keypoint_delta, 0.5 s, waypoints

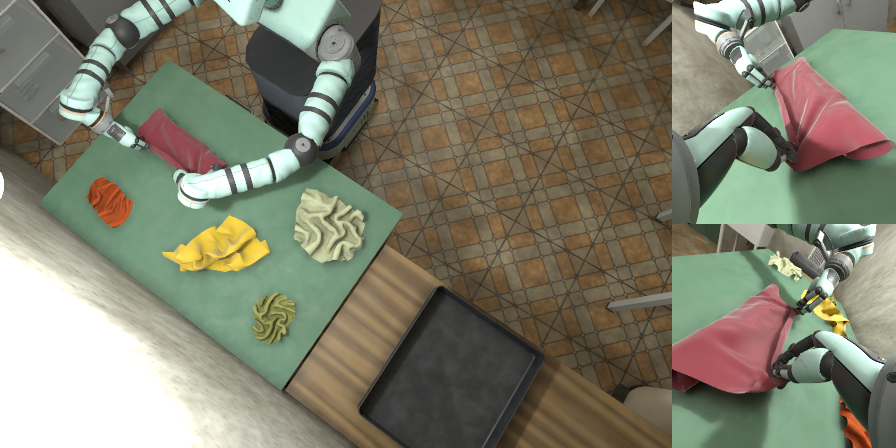R -589 1211 555, 15 98 15, 71 0 -70, 0, tips 16 42 104, 19 49 105, 4 30 101. L -424 1209 436, 9 98 18, 89 0 -45, 0, tips 8 -40 101, 16 -26 98, 3 -45 108. Base. Camera 1245, -1 97 25, 100 1 0

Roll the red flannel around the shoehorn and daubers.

R503515505497499503503499496t502530481i497477489m501496497 L504515504t508478488i499507495m501518490
